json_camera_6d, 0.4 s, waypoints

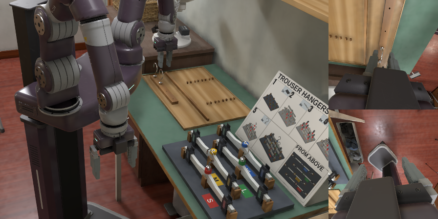R -135 155 1091, -6 84 54, -86 24 -46, 94. L 1 -204 1807, -5 85 52, -92 17 -36, 28. Base. Camera 931, 6 -84 -53
{"right": {"position": [-0.135, 0.155, 1.091], "rotation": [0.515, 0.486, -0.706, -0.855, 0.235, -0.462], "gripper": 0.094}, "left": {"position": [0.001, -0.204, 1.807], "rotation": [0.392, 0.500, -0.773, -0.919, 0.165, -0.359], "gripper": 0.028}, "base": [0.000, 0.000, 0.000]}

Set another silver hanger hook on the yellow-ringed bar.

{"right": {"position": [-0.135, 0.155, 1.091], "rotation": [0.515, 0.486, -0.706, -0.855, 0.235, -0.462], "gripper": 0.094}, "left": {"position": [-0.012, -0.204, 1.839], "rotation": [0.392, 0.511, -0.765, -0.918, 0.164, -0.360], "gripper": 0.028}, "base": [0.000, 0.000, 0.000]}
